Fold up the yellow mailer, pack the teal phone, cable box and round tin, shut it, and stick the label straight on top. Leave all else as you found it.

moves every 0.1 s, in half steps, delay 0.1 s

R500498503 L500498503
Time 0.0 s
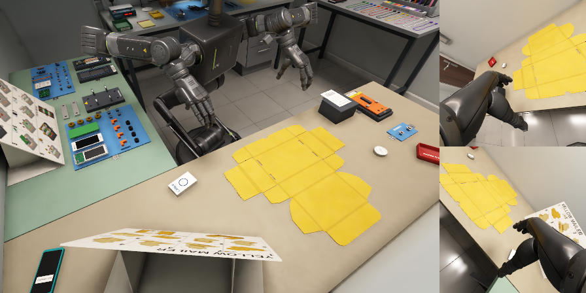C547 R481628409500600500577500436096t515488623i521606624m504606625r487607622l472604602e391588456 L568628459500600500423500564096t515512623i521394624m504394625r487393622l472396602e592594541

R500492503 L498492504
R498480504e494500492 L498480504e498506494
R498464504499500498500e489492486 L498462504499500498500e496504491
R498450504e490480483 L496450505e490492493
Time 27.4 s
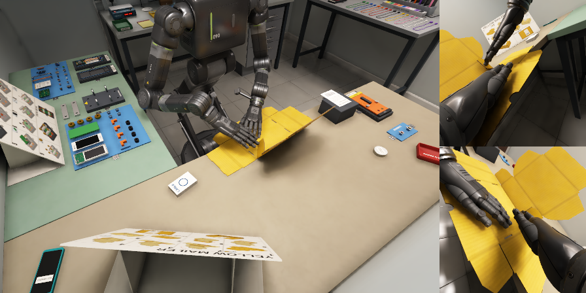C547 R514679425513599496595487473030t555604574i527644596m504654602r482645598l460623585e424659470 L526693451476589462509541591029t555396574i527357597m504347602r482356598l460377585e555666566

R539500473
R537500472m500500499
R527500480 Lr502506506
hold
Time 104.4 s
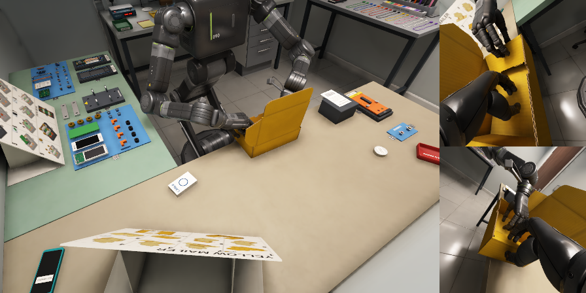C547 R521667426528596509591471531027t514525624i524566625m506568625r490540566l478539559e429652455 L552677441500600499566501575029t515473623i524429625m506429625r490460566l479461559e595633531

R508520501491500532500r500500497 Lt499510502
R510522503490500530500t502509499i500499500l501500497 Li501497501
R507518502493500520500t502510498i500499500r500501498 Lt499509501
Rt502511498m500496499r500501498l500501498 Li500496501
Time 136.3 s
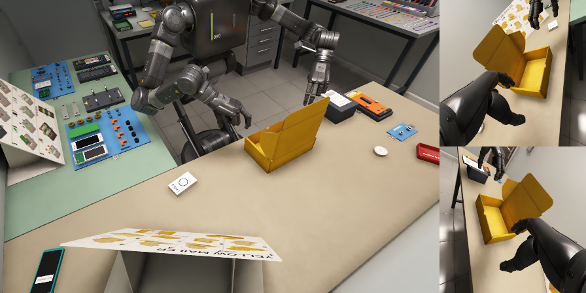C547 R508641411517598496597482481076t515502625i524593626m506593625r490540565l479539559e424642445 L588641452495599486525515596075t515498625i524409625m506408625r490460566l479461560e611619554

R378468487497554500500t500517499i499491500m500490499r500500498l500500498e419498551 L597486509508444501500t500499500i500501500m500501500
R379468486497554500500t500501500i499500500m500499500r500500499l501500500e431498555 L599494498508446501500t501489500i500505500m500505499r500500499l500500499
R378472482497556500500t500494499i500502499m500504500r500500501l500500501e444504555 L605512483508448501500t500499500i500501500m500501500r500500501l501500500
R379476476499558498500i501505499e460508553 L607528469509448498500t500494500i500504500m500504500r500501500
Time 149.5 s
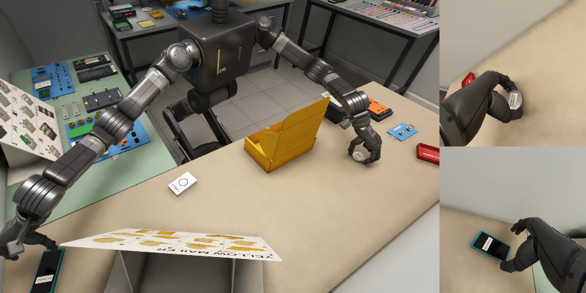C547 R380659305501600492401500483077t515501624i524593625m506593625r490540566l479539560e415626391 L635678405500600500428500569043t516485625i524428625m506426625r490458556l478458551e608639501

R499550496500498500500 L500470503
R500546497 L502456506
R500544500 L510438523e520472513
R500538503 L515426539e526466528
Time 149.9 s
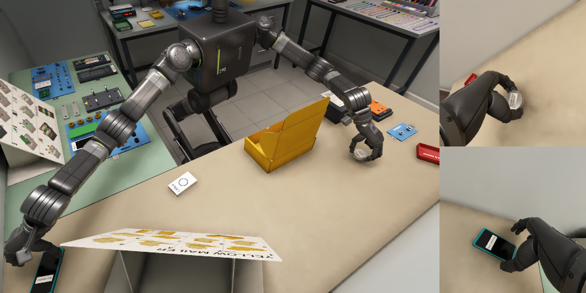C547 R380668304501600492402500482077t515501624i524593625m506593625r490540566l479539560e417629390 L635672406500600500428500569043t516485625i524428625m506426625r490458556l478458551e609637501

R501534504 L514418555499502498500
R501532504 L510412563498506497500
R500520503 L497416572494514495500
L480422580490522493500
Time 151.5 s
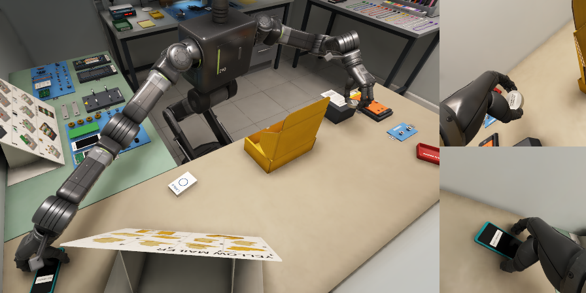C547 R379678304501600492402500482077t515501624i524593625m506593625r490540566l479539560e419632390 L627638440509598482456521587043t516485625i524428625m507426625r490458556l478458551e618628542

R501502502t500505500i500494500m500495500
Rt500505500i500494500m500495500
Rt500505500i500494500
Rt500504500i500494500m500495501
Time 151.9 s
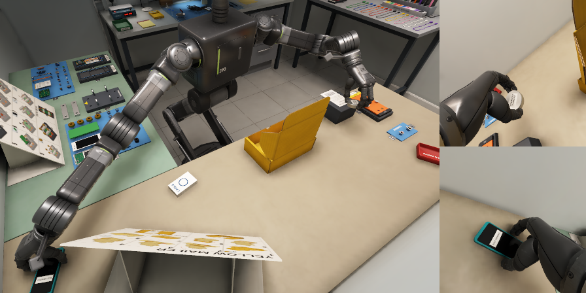C547 R379678304501600492402499482064t515508624i523584625m506588625r490540566l479539560e419632390 L627638440509598482456521587043t516485625i524428625m507426625r490458556l478458551e618628542

Rt500504500i500495500m500495501
Rt500504500i500495500
Rt500499500i500501500m500495500
Rt500499500i500501500m500495500
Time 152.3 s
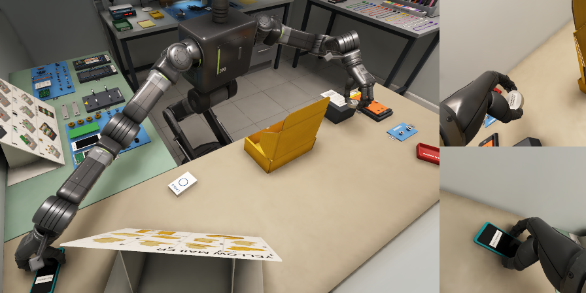C547 R379678304501600492402499482058t515510624i524580625m506586625r490540566l479539560e419632390 L627638440509598482456521587043t516485625i524428625m507426625r490458556l478458551e618628542

Rm500495500
Rm500495500
Rm500495500
Rm500495500
R502498503
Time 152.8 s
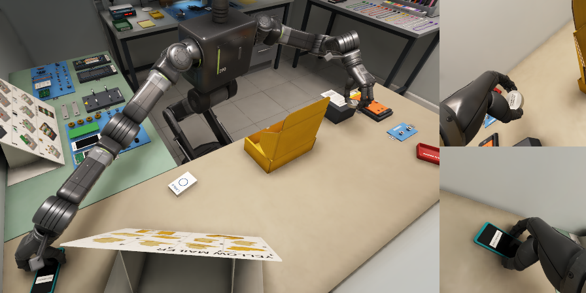C547 R379678303501600492402499482057t515509624i524581625m507581625r490540566l479539560e419632390 L627638440509598482456521587043t516485625i524428625m507426625r490458556l478458551e618628542

R502490503t500505500i500498500m500498500
R502476503t501515499i500493500m499495499r500500497l500500498
R501458502t501524497i499489499m499491498l501500497 L500498503
R500436507500498500500t501523496i499488498m500489497r500500497
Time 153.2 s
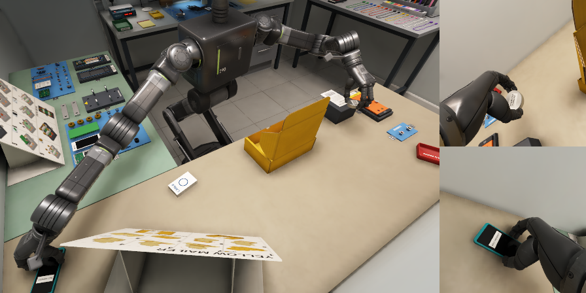C547 R379675303501600492402500482045t515517624i524577625m506577625r490540565l478539559e418631390 L627638439509598482456521587043t516485625i524428625m507426625r490458556l478458551e618628542

R502416513500494500500t501518496i499488498m500488498r500500497l501501497
R504422522501488502500t499492502i501502501m500502502r500500503l500500502
R502454519501488502500t499493504i501500502m500500503l500500503
Rt499494503i501500501m500499502
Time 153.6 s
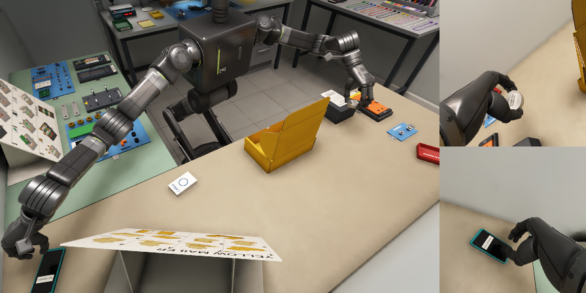C547 R380661306501600493403499477023t516530623i523568625m506569624r490540564l479539557e413629393 L627638440509598482456521587043t516485625i524428625m507426625r490458556l478458551e618628542

Rt500502501i500496500
R501498502t500505500i500495500m500495500
Rt500505500m500495500
Rt500505500i500496500m500495500
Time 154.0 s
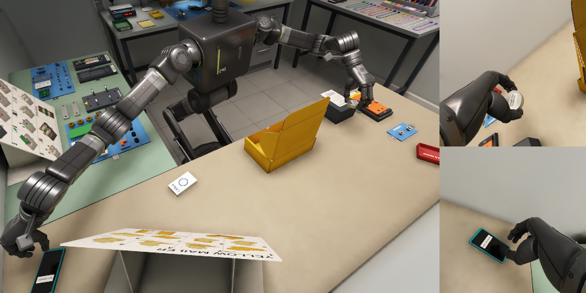C547 R380660307501600493403499475019t515530624i524564625m506564625r490540566l479539559e411629394 L626638440509598482456521587043t516485625i524428625m507426625r490458556l478458551e618628542

Rt500504500i500495500m500495500
Rt500504500i500495500m500495500
Rt500504500i500495500m500495500
Rt500504500i500495500m500495500
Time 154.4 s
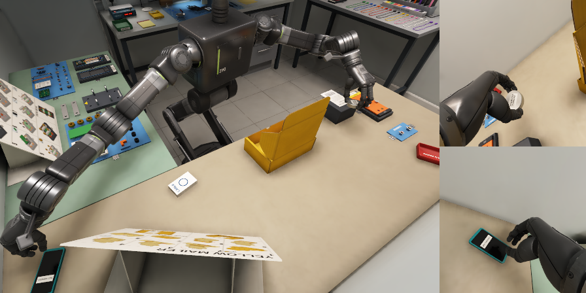C547 R380660307501600493403499475008t515536624i524559625m506558625r490540566l479539559e411629394 L626638440509598482456521587043t516485625i524428625m507426625r490458556l478458551e618628542

Rt500505500i500495500m500495500
R501496502t499501500i500498500m501500500
R502498493501502502500t499492500i500508500m500509500
R504498485503504500500t500485500i500515500m500515500
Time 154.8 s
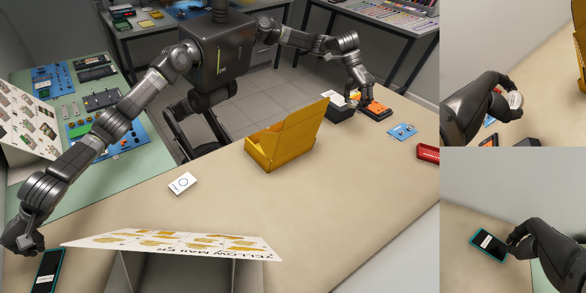C547 R380660307501600493403499475000t515539625i524554625m507555625r490540566l479539559e412629394 L626638440509598482456521587043t516485625i524428625m507426625r490458556l478458551e618628542

R504498479506506501500t500482500i500517500m500518500
R503496480506506501500t500481500i500518500m500518500
R502494486t500482500i500518500m500518500
R501494494501502502500t500482500i500518500m500517500
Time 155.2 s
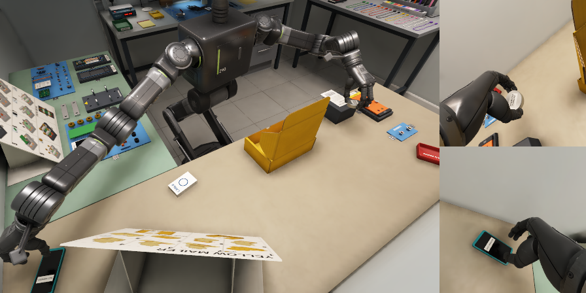C547 R380660302501600497402500479043t515518625i524576626m506577626r490540566l479539559e419624388 L627638439509598482456521587043t516485625i524428625m507426625r490458556l478458551e618628542

R501496502t500486500i500514500m500513500
R501496502500500500500
R500496503
hold
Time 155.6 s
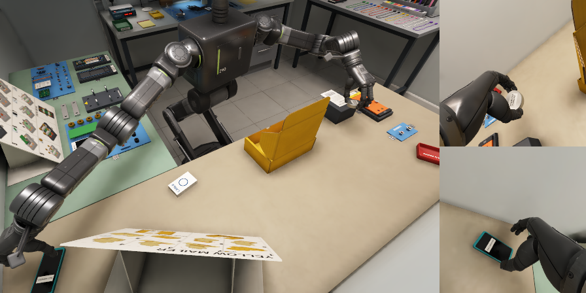C547 R380660302500600497402500480076t515502625i524592626m506592626r490540566l479539559e421622386 L626638440509598482456521587043t516485625i524428625m507426625r490458556l478458551e618628542

L500496503
R500494503e496506501 Le504506495
Re494514499 Le507512492
Re493522498 L501498502e510518490
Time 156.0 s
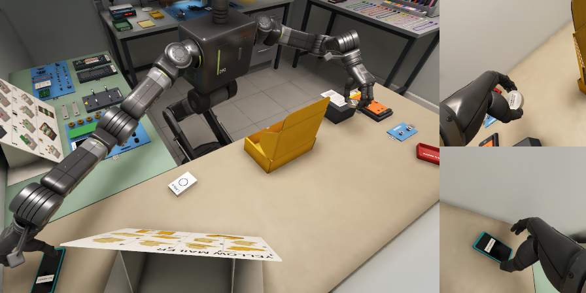C547 R380660302500600497402499480077t515501625i524593626m506592626r490540566l479539559e421622386 L626638440509598482456521587043t516485625i524428625m507426625r490458556l478458551e619628542

Re495524496 L502494503e512520486
Re496528495 Le512526483
Re498530494 Le516528481
Re498530491 Le516528478
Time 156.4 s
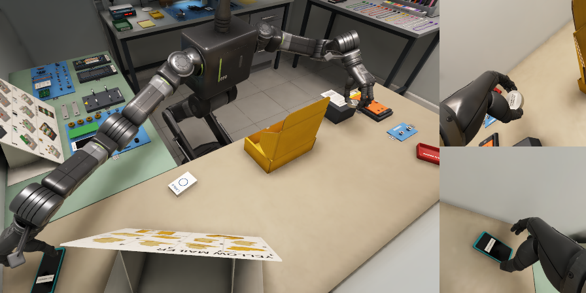C547 R380660302500600497402499480077t515501625i524593626m506592626r490540566l479539559e419629385 L627638440509598482456521587043t516485625i524428625m507426625r490458556l478458551e622634538

Re500530493 Le516528478
Re501528492 Le516526478
Re501526492 L500498503e514522479
R501496504e502520493 L500500503e511520482
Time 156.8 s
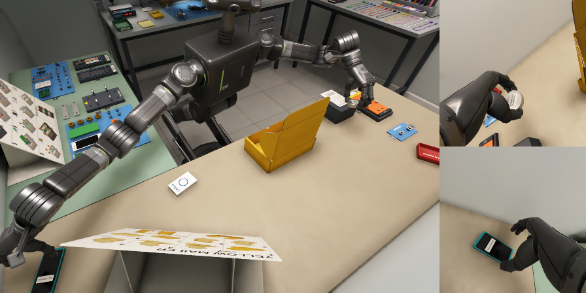C547 R380660302500600497402500480077t515501625i524593626m506592626r490540566l479539559e419634383 L627638440509598482456521587043t516485625i524428625m507426625r490458556l478458551e624639535

R501498502e504516495 Le508516487
R500498503e503510498 L501498502
hold
hold
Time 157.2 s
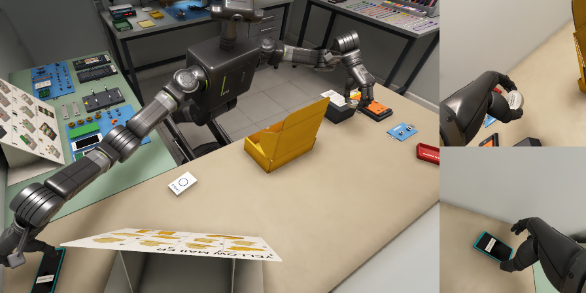C547 R380660302500600497402500480077t515501625i524593626m506592626r490540566l479539559e420637382 L627638439509598482456521587043t516485625i524428625m507426625r490458556l478458551e626642532

hold
hold
hold
R501520494503502500500 L500500503
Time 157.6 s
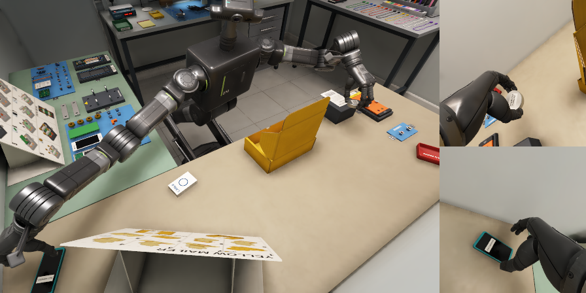C547 R380660302500600497402500480077t515501625i524593626m506592626r490540566l479539559e420637382 L627638439509598482456521587043t516485625i524428625m507426625r490458556l478458551e626642532

R502542486503504500500
R505554486503504500500
R501554492503502500500
R499548498
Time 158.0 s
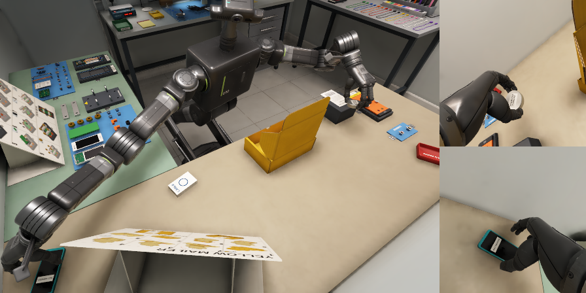C547 R381671299500600500402500482077t515501625i524593626m506592626r490540566l479539559e424638380 L627638439509598482456521587043t516485625i524428625m507426625r490458556l478458551e626642532

R500542503
R500534503
R501526502
R501512502500502500500
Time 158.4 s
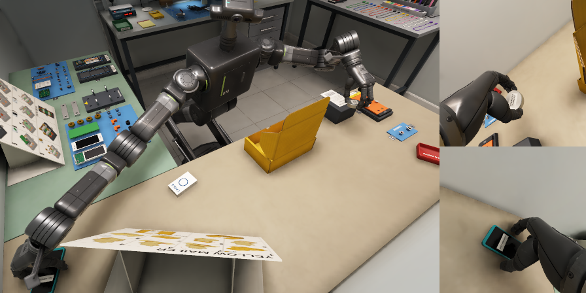C547 R380678299500600500402500482076t515501625i524593626m506592625r490540566l479539559e424641380 L626638440509598482456521587043t516485625i524428625m507426625r490458556l478458551e626642532

R502508503
hold
Rm499501501
Rt500501500i500499500m499497501
Rt500503500i500496500m500495501
hold
Ri500496500m500495500
